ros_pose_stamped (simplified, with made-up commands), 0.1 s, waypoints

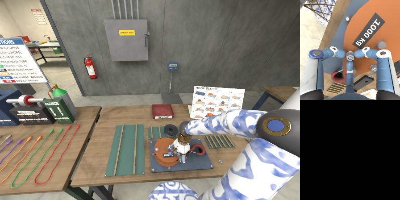R 366 -29 68, 1 0 -100, 99 11 1, 25, tips 0 -21 132, 17 10 132, -18 10 132. Base. Camera 27 150 745, 80 0 -60, -1 -100 0
pose: {position: {x: 0.3662, y: -0.0294, z: 0.0682}, orientation: {x: 0.667, y: 0.745, z: 0.001, w: 0.002}}
gripper: {position: 0.0248}
thumb: {thumb_x: 0.0000, thumb_y: -0.0207, thumb_z: 0.1323}
index: {index_x: 0.0174, index_y: 0.0102, index_z: 0.1324}
middle: {middle_x: -0.0178, middle_y: 0.0099, middle_z: 0.1323}
base: {forward: 0.0000, left: 0.0000, turn_left: 0.000}

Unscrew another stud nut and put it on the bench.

pose: {position: {x: 0.3663, y: -0.0298, z: 0.0691}, orientation: {x: 0.835, y: 0.550, z: 0.001, w: 0.003}}
gripper: {position: 0.0247}
thumb: {thumb_x: 0.0000, thumb_y: -0.0203, thumb_z: 0.1322}
index: {index_x: 0.0176, index_y: 0.0103, index_z: 0.1326}
middle: {middle_x: -0.0176, middle_y: 0.0099, middle_z: 0.1323}
base: {forward: -0.0003, left: 0.0004, turn_left: 0.000}
